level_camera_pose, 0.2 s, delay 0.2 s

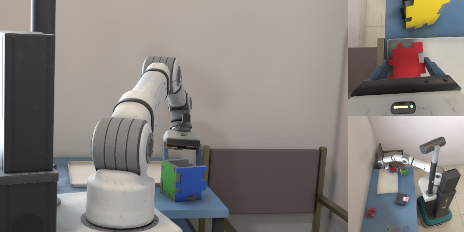R 52 462 1798, 8 87 -49, -97 -5 -25, 96. Base. Camera 1278, 1 16 99, 100 -5 0
R513616700508587451403495475096 B500500500

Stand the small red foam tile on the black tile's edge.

R528607699493593463417474450096
